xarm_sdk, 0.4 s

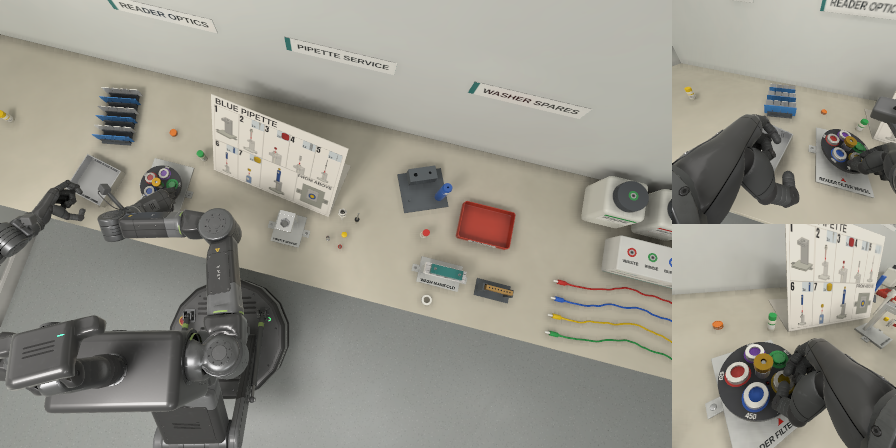R 497 65 53, 38 16 -91, 42 -91 1, 2, tips 18 34 102, 19 59 104, 6 43 75, -10 40 66, -21 39 59. L 457 258 142, 15 -64 -75, -97 -25 1, 28, tips 16 -17 107, 16 -77 108, 6 -43 74, -10 -40 66, -21 -39 60. Base. Camera 150 -481 1357, 18 -1 -98, -2 -100 0
right.set_servo_cartesian([496.9, 65.3, 52.7, 179.1, -24.6, 25.0])
right.set_gripper_position(16)
right.move_thumb(18.5, 34.3, 102.3)
right.move_index(18.9, 59.0, 104.2)
right.move_middle(6.4, 43.3, 74.5)
right.move_ring(-10.1, 40.3, 66.2)
right.move_little(-21.1, 39.3, 59.4)
left.set_servo_cartesian([457.5, 258.3, 141.7, 178.9, -41.0, -74.8])
left.set_gripper_position(252)
left.move_thumb(15.6, -16.6, 106.7)
left.move_index(16.0, -76.9, 107.7)
left.move_middle(6.5, -43.2, 73.7)
left.move_ring(-10.1, -40.1, 66.3)
left.move_little(-21.5, -39.4, 59.8)
base.move(0.0, 0.0, 0.0)

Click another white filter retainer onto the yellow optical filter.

right.set_servo_cartesian([495.6, 64.3, 38.1, 179.2, -23.9, 25.0])
right.set_gripper_position(113)
right.move_thumb(16.2, 27.2, 108.5)
right.move_index(16.5, 67.8, 110.4)
right.move_middle(6.4, 43.3, 74.8)
right.move_ring(-10.2, 40.4, 66.4)
right.move_little(-21.0, 39.2, 59.4)
left.set_servo_cartesian([458.0, 258.5, 141.4, 178.7, -41.0, -74.6])
left.set_gripper_position(253)
left.move_thumb(16.2, -15.9, 106.5)
left.move_index(15.8, -77.3, 107.6)
left.move_middle(6.5, -43.2, 73.8)
left.move_ring(-10.1, -40.1, 66.4)
left.move_little(-21.3, -39.4, 59.9)
